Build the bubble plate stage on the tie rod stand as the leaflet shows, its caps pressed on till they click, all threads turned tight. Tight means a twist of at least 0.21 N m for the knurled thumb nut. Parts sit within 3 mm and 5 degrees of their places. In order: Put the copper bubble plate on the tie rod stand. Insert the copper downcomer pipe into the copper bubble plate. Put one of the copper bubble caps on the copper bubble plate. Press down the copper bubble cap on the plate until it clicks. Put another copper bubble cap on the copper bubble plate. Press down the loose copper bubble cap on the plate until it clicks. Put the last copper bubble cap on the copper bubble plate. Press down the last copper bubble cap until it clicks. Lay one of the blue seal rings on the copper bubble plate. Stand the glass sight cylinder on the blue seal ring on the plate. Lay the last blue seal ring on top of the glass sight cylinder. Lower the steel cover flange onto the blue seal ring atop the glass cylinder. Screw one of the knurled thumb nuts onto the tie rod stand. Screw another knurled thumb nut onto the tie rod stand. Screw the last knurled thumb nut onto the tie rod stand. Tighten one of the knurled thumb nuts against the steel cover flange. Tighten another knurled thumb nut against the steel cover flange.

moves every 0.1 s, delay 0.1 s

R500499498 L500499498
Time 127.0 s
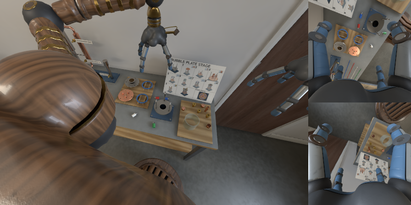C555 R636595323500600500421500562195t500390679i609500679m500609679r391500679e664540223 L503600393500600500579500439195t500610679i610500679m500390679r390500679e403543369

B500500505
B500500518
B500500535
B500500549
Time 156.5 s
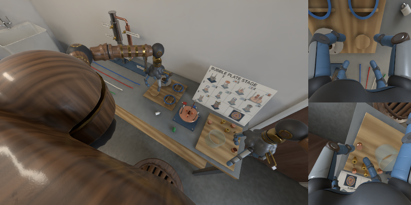C555 R631673287500600500442500582038t500469677i644500659m500527677r355500659e668580192 L509667411500600500520500402117t500568679i568500679m500432679r432500679e411582375

Rt500498501i502500499m500505502r499500499
Rt500499501r497500497
hold
hold
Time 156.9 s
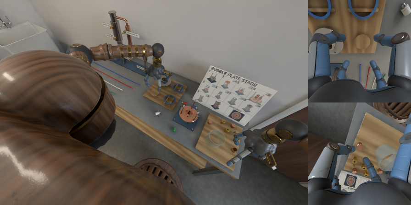C555 R631673287500600500442500582043t500468678i646500658m500530678r356500660e668580192 L509667411500600500520500402117t500568679i568500679m500432679r432500679e411582375

R500506499
R500515500
R500524500
R500528500
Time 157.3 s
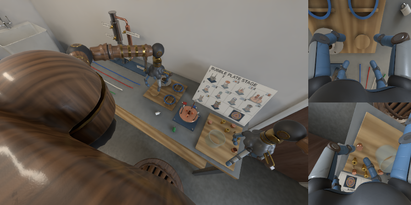C555 R631677287500600500442500582043t500468679i646500658m500531679r356500660e668582192 L509667411500600500520500402117t500568679i568500679m500432679r432500679e411582375

R499525500
R499519500
R499514499e499506505
R500509499
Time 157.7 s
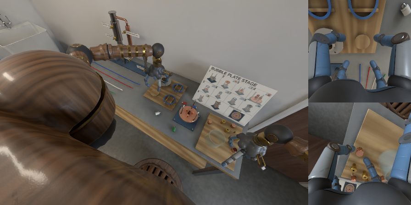C555 R630689287499600500442500582043t500468679i646500658m500531679r357500660e666589194 L509667411500600500520500402117t500568679i568500679m500432679r432500679e411582375

R500504499
hold
hold
Rt500503500m500498500r497500498
Rt500508500m500492500
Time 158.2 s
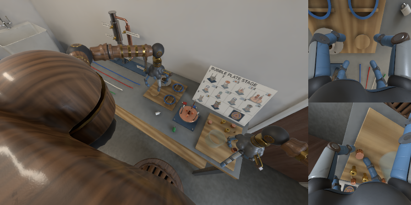C555 R631690287500600500442500582043t500468679i646500658m500531679r357500660e666590194 L509667411500600500520500402117t500568679i568500679m500432679r432500679e411583375

Rt500512500m500488500
Rt500512500m500488500
Rt500502499m500497498
Rt500504497i498500502m500492496r503500503
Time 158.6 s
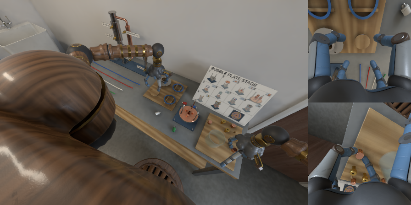C555 R631690287500600500442500582023t500479679i646500658m500522680r354500658e666589194 L509667411500600500520500402117t500568679i568500679m500432679r432500679e411582375

Rt500508495i494500505m500487493r508500506
Rt500510495i490500508m500486493
Rr508500506
Ri492500506r508500506
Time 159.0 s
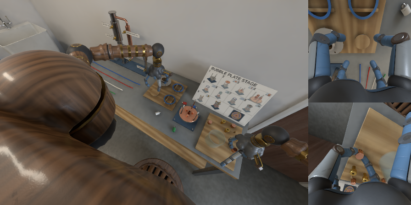C555 R631690287500600500442500582021t500480678i640500663m500520678r361500663e666589194 L509667411500600500520500402117t500568679i568500679m500432679r432500679e411582375

Ri492500506r508500505
Ri492500505r508500505
Ri492500505r508500505
R500498499r508500505
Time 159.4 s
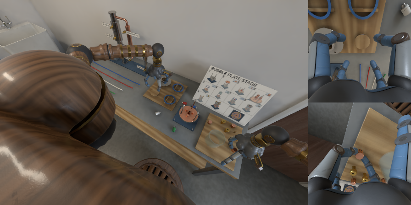C555 R631690287500600500442500582021t500480678i629500671m500520678r371500670e666589194 L509667411500600500520500402117t500568679i568500679m500432679r432500679e411582375

R500489499i494500504r508500504
R499478499i495500503r509500504
R499465499
R496456502i499500500r504500503
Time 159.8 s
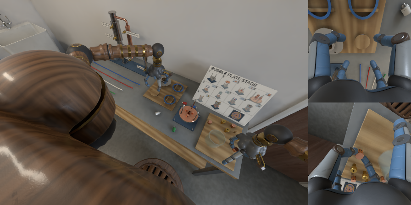C555 R630684287500600500442500582021t500480678i622500675m500520678r381500675e667585193 L509667411500600500520500402117t500568679i568500679m500432679r432500679e411582375

R486459510500501500500e504479517
R473467520i499500500e503485534
R463471529500501500500i497500501e501491547
R457471534499502500500e499494555
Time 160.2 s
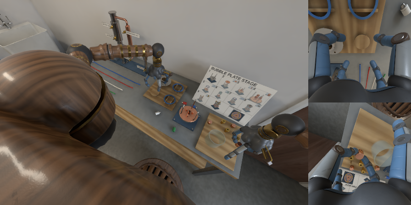C555 R622667294500600500443500582021t500480678i621500675m500520678r384500677e668577205 L509667411500600500520500402117t500568679i568500679m500432679r432500679e411582375

R454472535i496500501m499487493e495495560
R453473535500501500500e491493561
R453475535e487492561
R452476536501501501500e482495561
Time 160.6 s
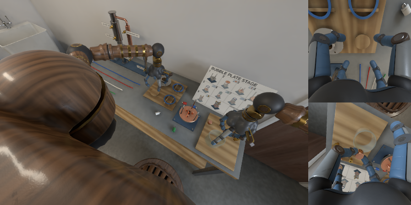C555 R605656308501600500445501584021t500480678i616500676m500520678r384500677e666575225 L509667411500600500520500402117t500568679i568500679m500432679r432500679e411582375

R452478536501502501500e478495560
R452479536e475494558
R453480536500501500500e472493556
R453482536e469494553
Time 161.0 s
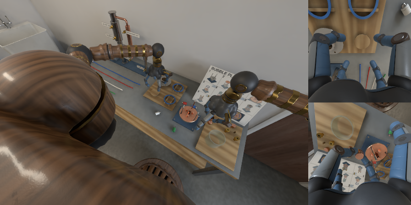C555 R581645327500600500447501585021t500480678i616500676m500520678r384500677e654570258 L509667410500600500520500402117t500568679i568500679m500432679r432500679e411582375

R458486531501501500500e470494545
R466492525e475497534
R479507515501501501500e484507520
R490523507501501501500e492515509
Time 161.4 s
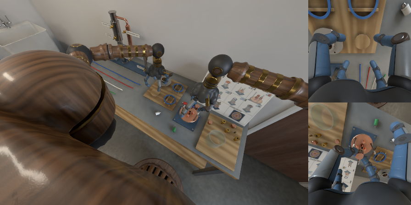C555 R564640340501600499449501586021t500480678i616500676m500520678r384500677e643568274 L509667410500600500520500402117t500568679i568500679m500432679r432500679e412582374

R497541501e495526503
R500550499e497528500
R500545498
R500534498
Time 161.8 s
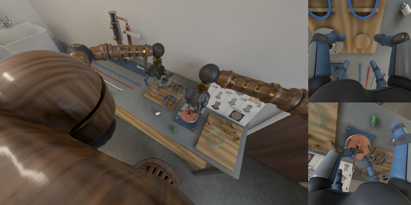C555 R562659342500600499449501586021t500480678i616500676m500520678r384500677e641579275 L509667410500600500520500402117t500568679i568500679m500432679r432500679e411582375

R500521498
R500513498
R501506498
hold
